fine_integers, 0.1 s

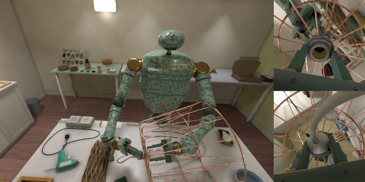R 571 -129 165, 34 94 0, -26 9 -96, 38. L 563 -76 173, 26 -96 -14, 76 29 -58, 48. Base. Camera 988 -114 794, -86 -9 -51, -13 99 3
57083,-12906,16466,-14946,4857,-593,3840,56257,-7552,17349,6405,18272,-13849,4805,0,0,0

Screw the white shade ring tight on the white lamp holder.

57186,-12932,16500,-15019,4948,-750,0,56355,-7542,17129,10113,15551,-10280,4437,-4,-4,0
